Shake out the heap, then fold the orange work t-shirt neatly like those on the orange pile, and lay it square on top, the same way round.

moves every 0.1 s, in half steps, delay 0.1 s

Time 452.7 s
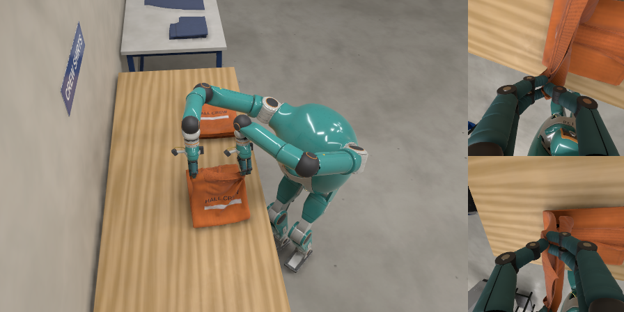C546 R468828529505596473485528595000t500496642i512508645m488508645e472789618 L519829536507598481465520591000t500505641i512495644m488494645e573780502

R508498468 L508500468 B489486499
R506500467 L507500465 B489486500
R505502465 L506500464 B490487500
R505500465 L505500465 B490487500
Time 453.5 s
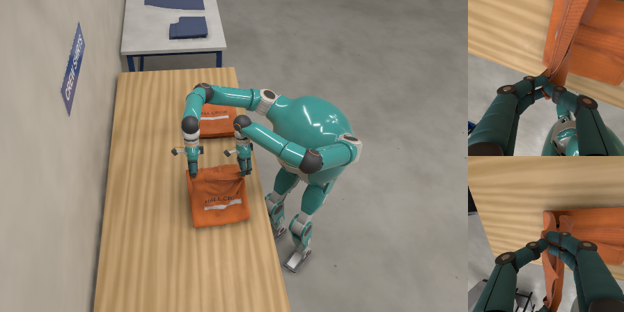C546 R468828529505596473485528595000t500496642i512508645m488508645e472789618 L518829536507598481465520591000t500505641i512495644m488494645e577781508

R508498468 L508500468 B490487500
R506500469 L506500469 B490488500
R505500471 L504500472 B491488500
R505500471 L505500471 B491488500
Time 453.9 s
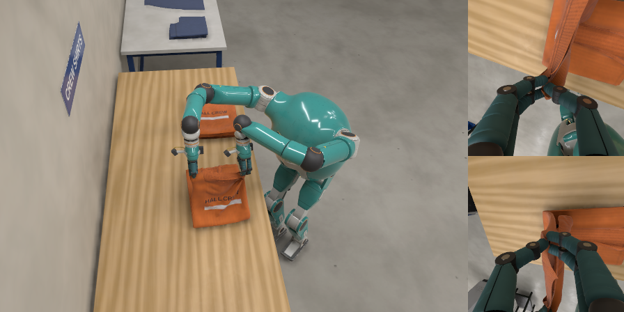C546 R468828529505596473485528595000t500496642i512508645m488508645e473789618 L519829536507598481465520591000t500505641i512495644m488494645e579782512

R505500471 L505500471e515492491 B491489500
R504500472 L505500474e512496492 B492489499
R505498474499500502500 L505498474 B492489499
R503504477 L503504474 B492490500
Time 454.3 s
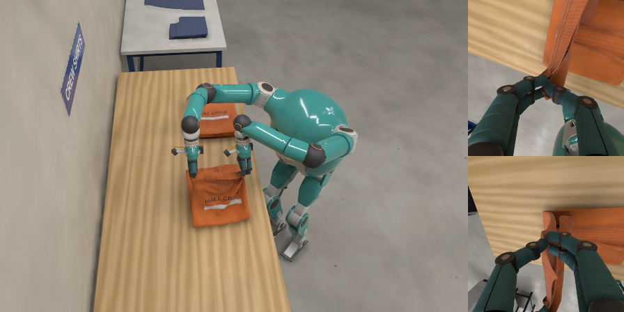C546 R468828529505596472485528595000t500495642i512508645m488508645e475789618 L519829537507598481465520591000t500505641i512495644m488494645e581781516

R503496477 L503498477 B493491500
R505498478 L506498479 B494491500
R505500478 L505500478 B494492500
R502500481 L502500481 B494492500
